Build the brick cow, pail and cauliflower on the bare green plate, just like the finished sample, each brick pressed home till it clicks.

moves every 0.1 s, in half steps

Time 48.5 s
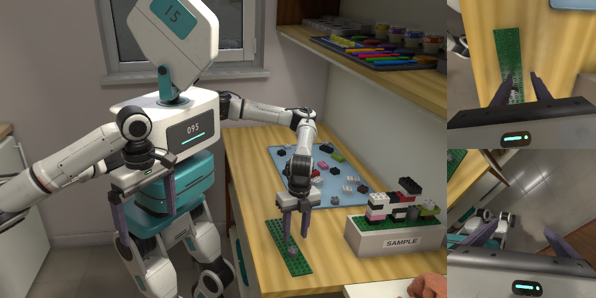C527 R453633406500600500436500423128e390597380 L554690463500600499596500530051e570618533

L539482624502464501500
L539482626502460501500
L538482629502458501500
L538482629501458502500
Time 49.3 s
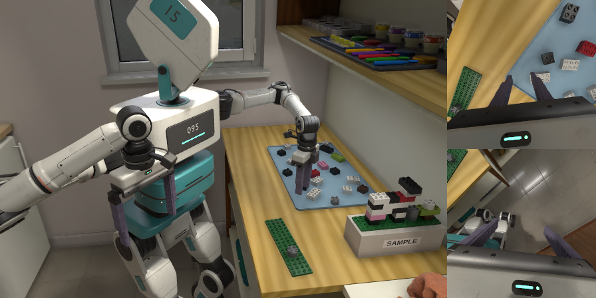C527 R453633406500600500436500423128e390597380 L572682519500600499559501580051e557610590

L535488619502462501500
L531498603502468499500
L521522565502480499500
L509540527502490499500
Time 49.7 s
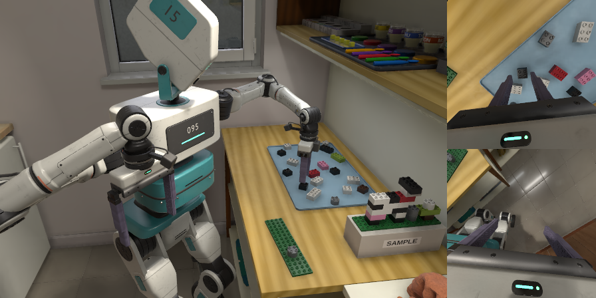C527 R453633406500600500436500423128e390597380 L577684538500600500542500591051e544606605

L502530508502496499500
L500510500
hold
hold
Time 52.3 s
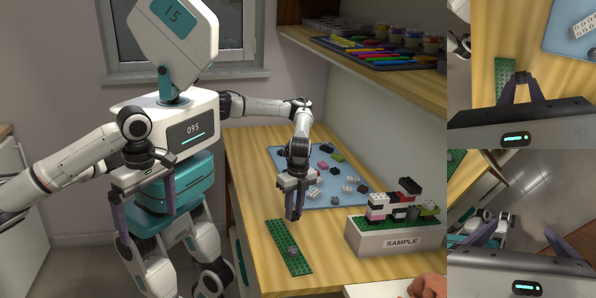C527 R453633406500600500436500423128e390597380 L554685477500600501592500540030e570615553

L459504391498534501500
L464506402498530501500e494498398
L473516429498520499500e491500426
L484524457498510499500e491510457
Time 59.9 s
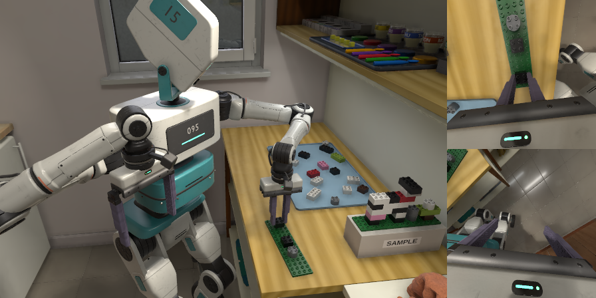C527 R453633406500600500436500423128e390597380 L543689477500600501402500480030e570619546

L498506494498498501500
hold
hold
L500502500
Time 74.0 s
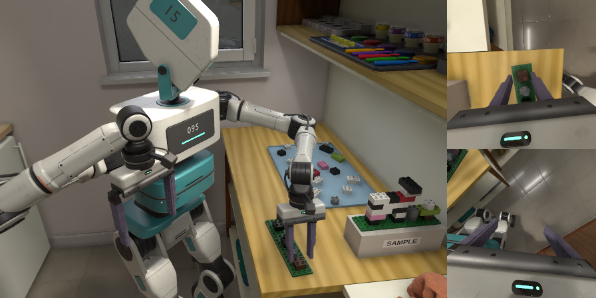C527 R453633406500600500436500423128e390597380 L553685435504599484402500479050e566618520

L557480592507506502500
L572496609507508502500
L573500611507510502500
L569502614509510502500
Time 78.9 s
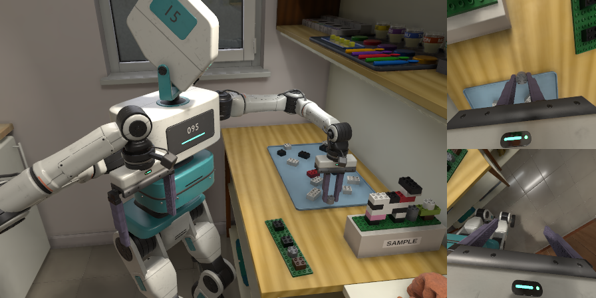C527 R453633406500600500436500423128e390597380 L590682496500600501400500496030e568613568

L425498404500490500500
L423496404498490501500
L423498404498490501500
L423498404501490502500
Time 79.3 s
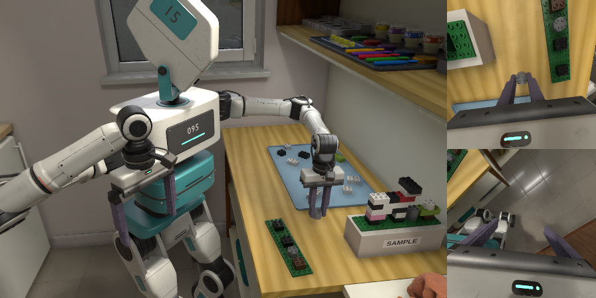C527 R453633406500600500436500423128e390597380 L573682475500600500401500489030e571614550

L425498404501490502500
L428498405498492501500
L431498411498492499500
L437500419498492499500
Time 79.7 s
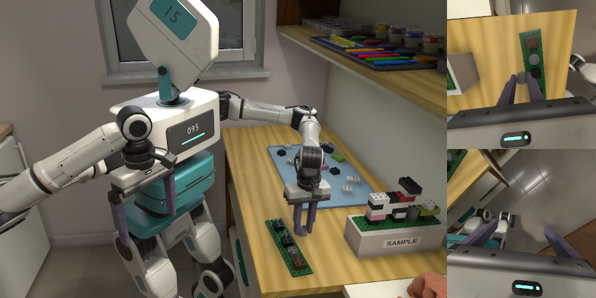C527 R453633406500600500436500423128e390597380 L556681454500600501402500482030e569615528

L454512442
L472522466498498501500
L488516485
hold
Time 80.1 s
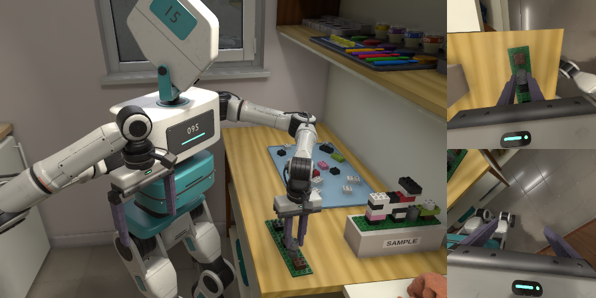C527 R453633406500600500436500423128e390597380 L549684445500600500402500479030e566617518

hold
hold
L500506500
L500510500
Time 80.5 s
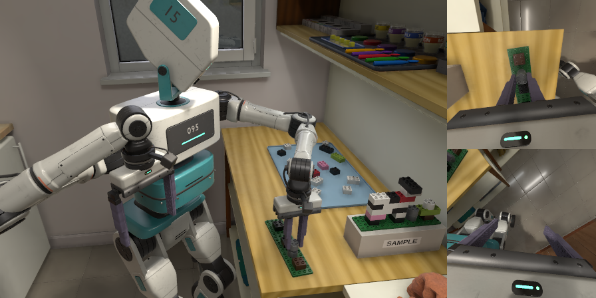C527 R453633406500600500436500423128e390597380 L549685445500600500402500479030e566617518

hold
hold
hold
L500504500
L500510500
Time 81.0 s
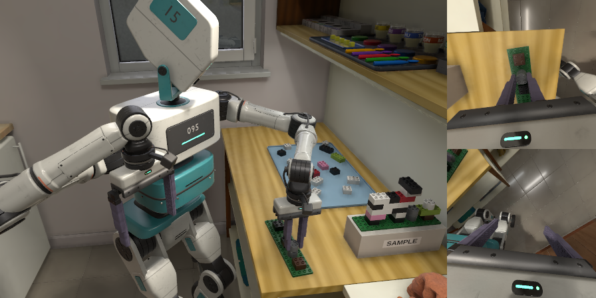C527 R453633406500600500436500423128e390597380 L549686445500600500402500479030e566618518

L500522500
L500530500502500501500
L501530502
hold
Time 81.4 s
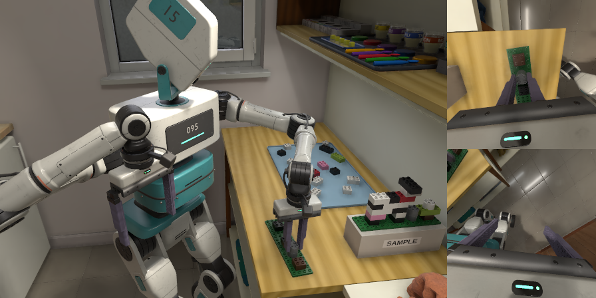C527 R453633407500600500436500423128e390597380 L549687445500600500402500479030e565619518

hold
hold
L502516501500500500500
L502504501500500500521
L502502501
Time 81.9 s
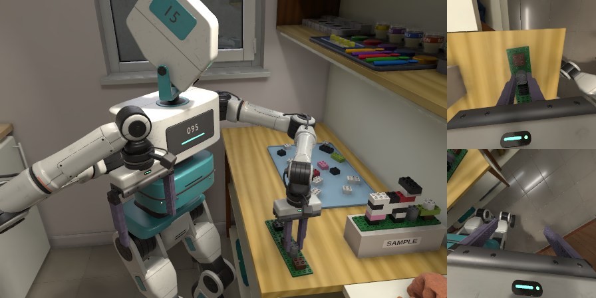C527 R453633406500600500436500423128e390597380 L549687445500600500402500479030e566619518

L500500500
hold
hold
L500500500
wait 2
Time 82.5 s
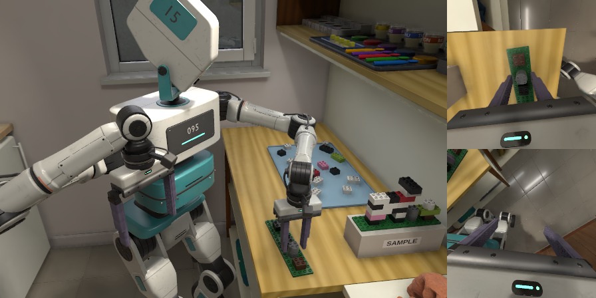C527 R453633406500600500436500423128e390597380 L549687445500600500402500479051e566619518

L501468502
L509442510500502500500
L536452542500506500500
L561480575500510500500
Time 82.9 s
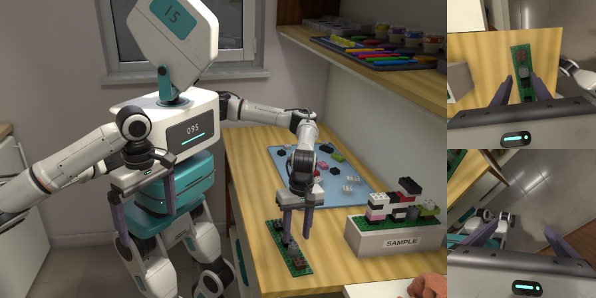C527 R453633406500600500436500423128e390597380 L553679449500600500402500481051e568614523

L573498590500510500500
L574504592500512500500
L576506592500514500500e507494597
L576506592502512499500e501488591
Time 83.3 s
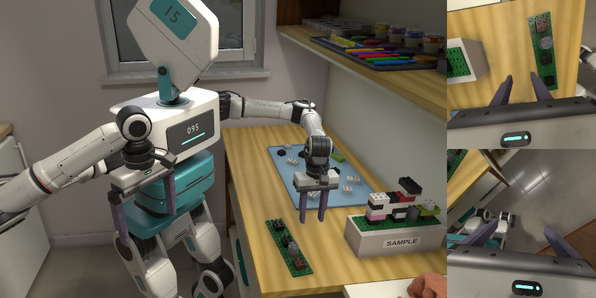C527 R453633406500600500436500423128e390597380 L570679469500600499400500491051e571613545

L576508592502512499500
L576506592501512502500
L574506594501512502500
L576506594502514499500
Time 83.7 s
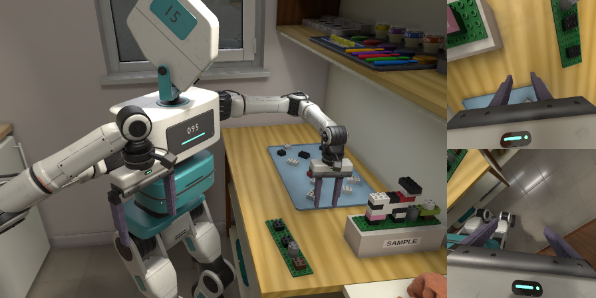C527 R453633406500600500436500423128e390597380 L586680490499600499400499500051e569612564

L576506592501514498500
L575506590501512498500
L576506592500512500500
L574506592500512500500
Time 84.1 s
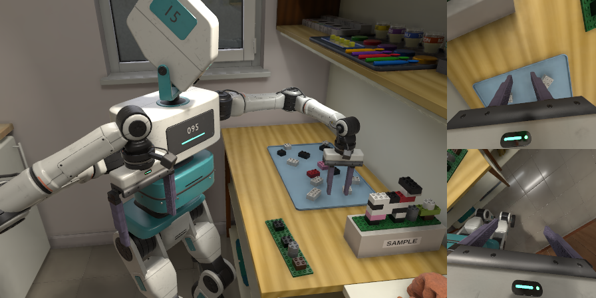C527 R453633406500600500436500423128e390597380 L604682511499600500400499510051e565612576

L570508587502512499500
L563510576502510499500
L545518554501508498500
L527524532
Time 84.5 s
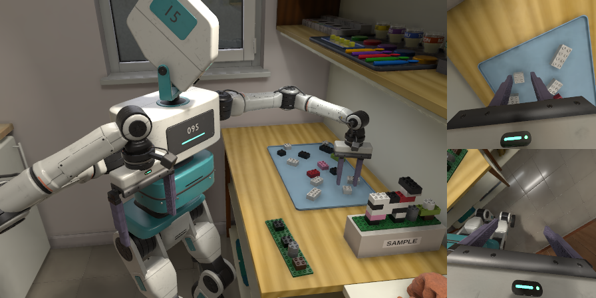C527 R453633406500600500436500423128e390597380 L617684527499600500402499518051e563612579

L512516515
hold
L500500500500500500500
hold
hold
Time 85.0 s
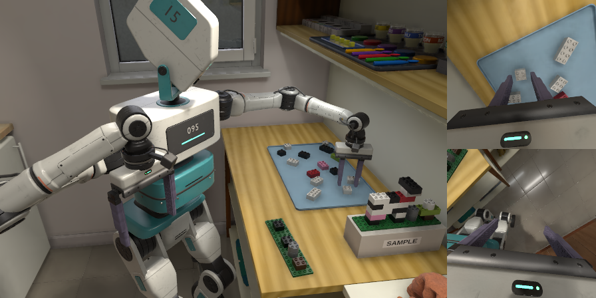C527 R453633406500600500436500423128e390597380 L619686529500600500402500518051e563612580

L501518498
L503534497500498500500e502502493
L502532499
L502518499
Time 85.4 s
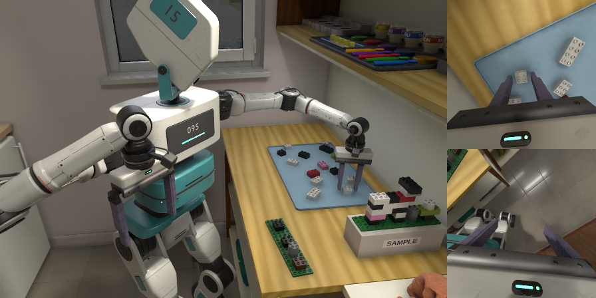C527 R453633406500600500436500423128e390597380 L619692529500600500401500517051e564613578

L500510500
hold
hold
L500500500500500500470
hold
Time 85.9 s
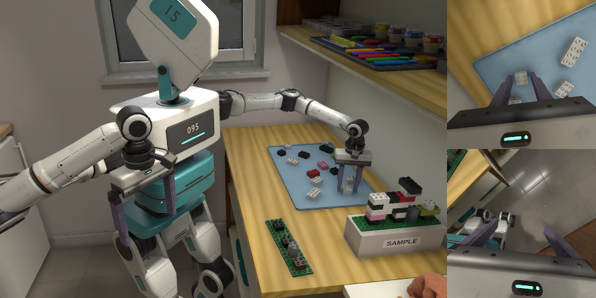C527 R453633406500600500436500423128e390597380 L619693529500600500401500517051e564613578

hold
hold
hold
hold
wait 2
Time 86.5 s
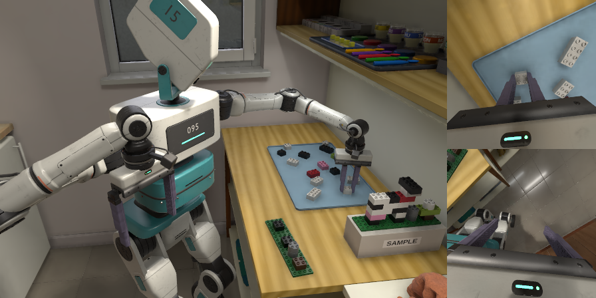C527 R453633406500600500436500423128e390597380 L619693529500600500402500517030e564613578

L486478487
L470458471500498500500
L446464446500494500500
L424484423500490500500
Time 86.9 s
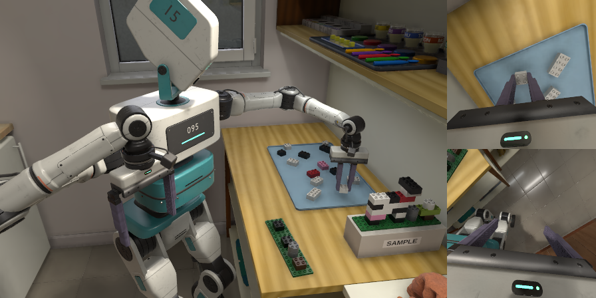C527 R453633406500600500436500423128e390597380 L610686520500600500401500514030e563612579

L415494413500488500500
L415494413501486502500
L415492413499486502500
L413494413499486502500e517502454
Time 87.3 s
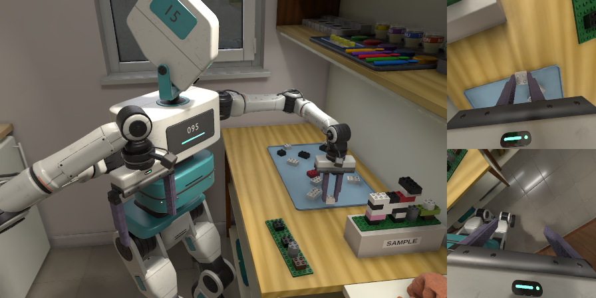C527 R453633406500600500436500423128e390597380 L591685500500600500400500504030e566613573

L414494415501486502500e518502444
L416492415500484500500e517504440
L416494415498484501500e515504432
L415492413498486501500
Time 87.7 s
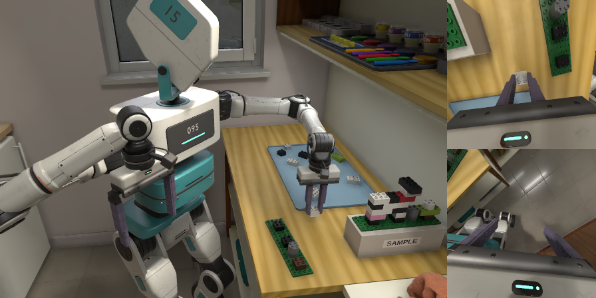C527 R453633406500600500436500423128e390597380 L572683481500600500400500492030e570614559

L415492413501486502500
L416494415501486502500
L419494420498486501500
L427496428498488501500
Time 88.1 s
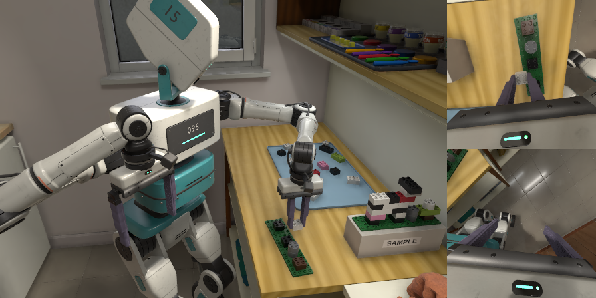C527 R453633406500600500436500423128e390597380 L553682463500600500402500482030e571615538

L449508447498492501500
L469520467
L484518486
L497506497500500500500
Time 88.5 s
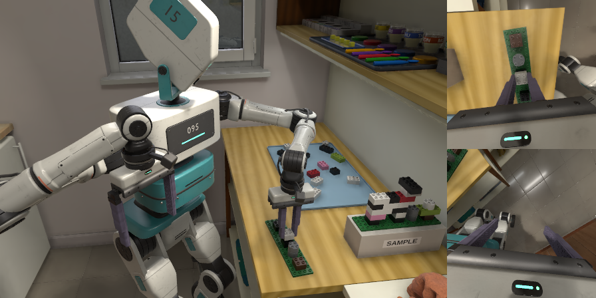C527 R453633406500600500436500423128e390597380 L547685457500600500402500479030e569618529

L500500500
hold
hold
L500504500
L500508500
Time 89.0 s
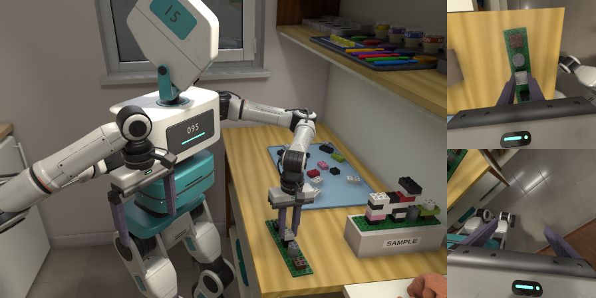C527 R453633406500600500436500423128e390597380 L547685457500600500402500479030e569618528

L500508500
hold
hold
hold
L500504500
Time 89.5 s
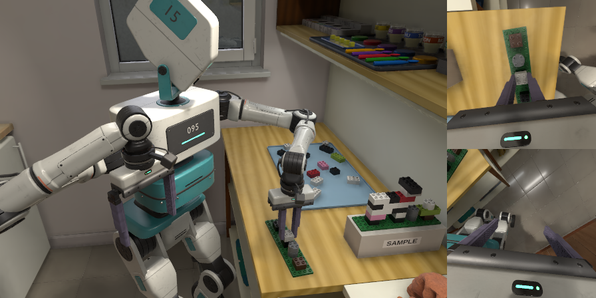C527 R453633406500600500436500423128e390597380 L547686457500600500402500479030e569618528

L500510500
L500520500
L501530502502500501500
L501528502
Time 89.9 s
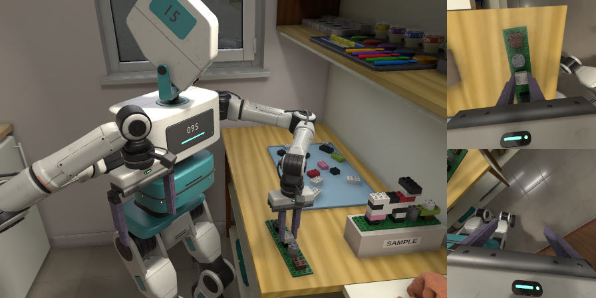C527 R453633407500600500436500423128e390597380 L547688456500600500402500479030e568619528

hold
hold
hold
L501516502500500500500
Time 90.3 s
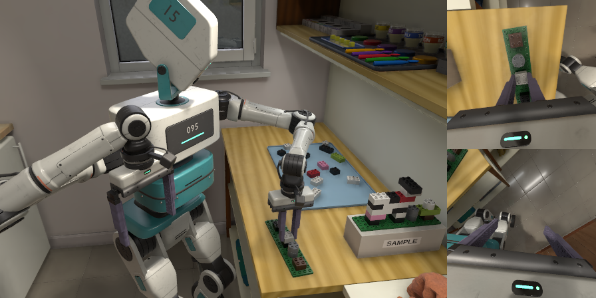C527 R453633407500600500436500423128e390597380 L547688456500600500402500479030e568619528

L501504502500500500520
L501502502
L500500500
hold
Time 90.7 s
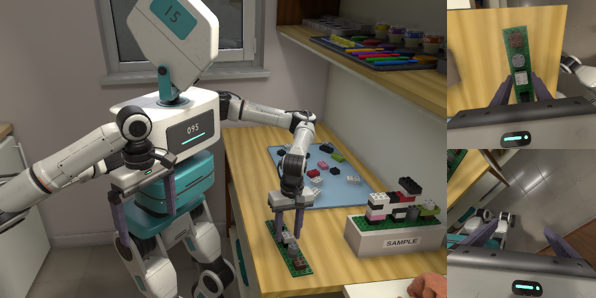C527 R453633406500600500436500423128e390597380 L547688457500600501402500479050e569619528

hold
hold
L503468503
L507440513
L523452550
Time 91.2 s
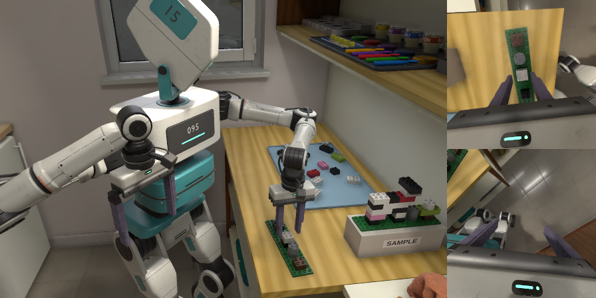C527 R453633406500600500436500423128e390597380 L548681458500600500402500479050e569616530

L542480588500498500500
L553496608
L554504610
L551506609e487490615
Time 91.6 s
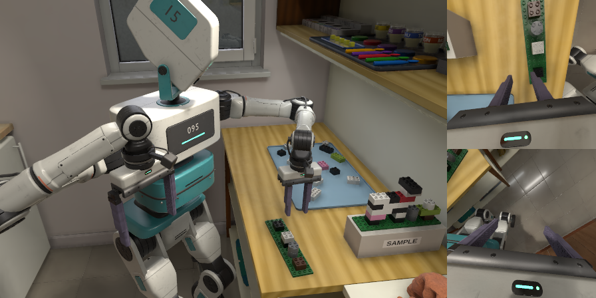C527 R453633406500600500436500423128e390597380 L558679480500600500402500479050e571614554

L553506608502498501500e478484613
L554504610
L554504610500498500500
L554504610
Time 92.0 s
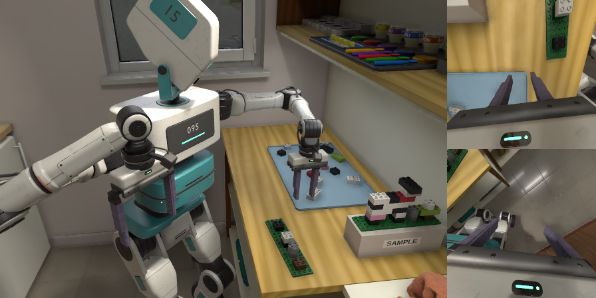C527 R453633406500600500436500423128e390597380 L570680504500600500403500477050e563611579

L554506610
L554506610502498499500
L553504608
L553504608
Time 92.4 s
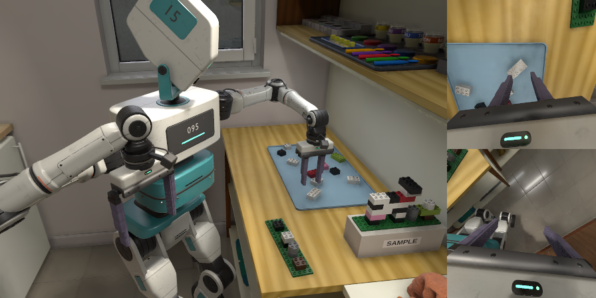C527 R453633406500600500436500423128e390597380 L582681529500600500403500476050e551608597

L554504610
L554504610502498499500
L551504609
L553506608
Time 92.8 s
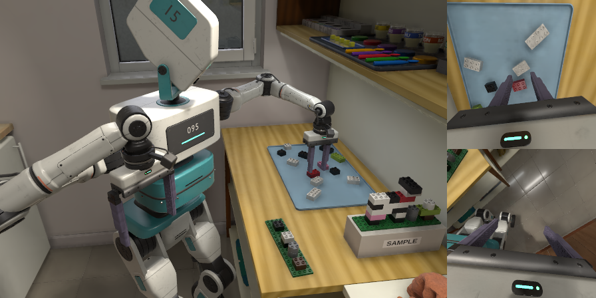C527 R453633406500600500436500423128e390597380 L594682553499600500403499475050e542604606

L553506608e478496518
L550504603e485500512
L545506592501498498500e493502506
L532516566
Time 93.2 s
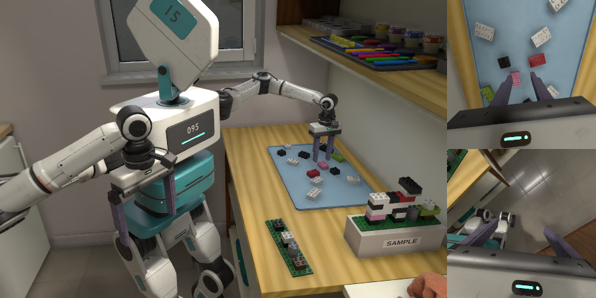C527 R453633406500600500436500423128e390597380 L605683576500600500403500475050e539604609

L519524541
L509518518
hold
hold
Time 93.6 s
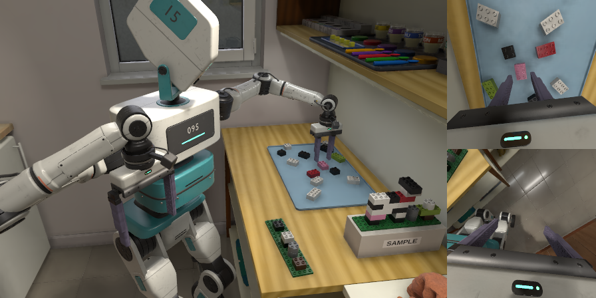C527 R453633406500600500436500423128e390597380 L608686582500600500403500475050e539604608

L501500498500500500500
L502500499
hold
L500502500
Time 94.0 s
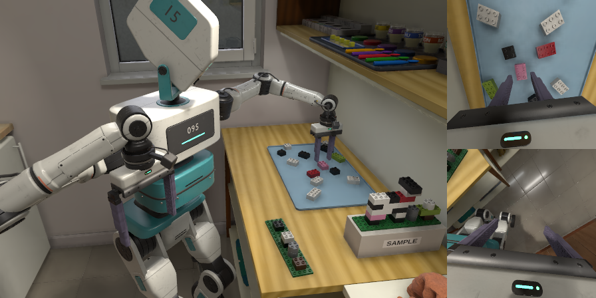C527 R453633406500600500436500423128e390597380 L608686581500600500403500475050e539604608

L499516498
L499532498
L501530498
L501520498
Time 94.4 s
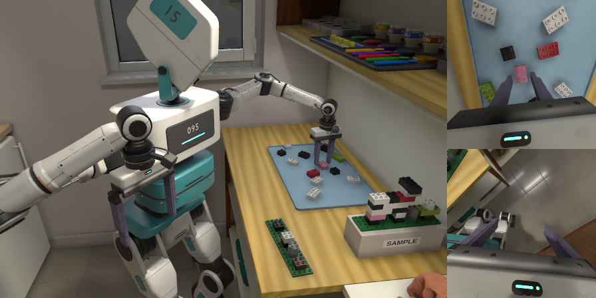C527 R453633406500600500436500423128e390597380 L608691581500600500403500475050e540605607

L500510500
hold
hold
L500500500500500500470
hold
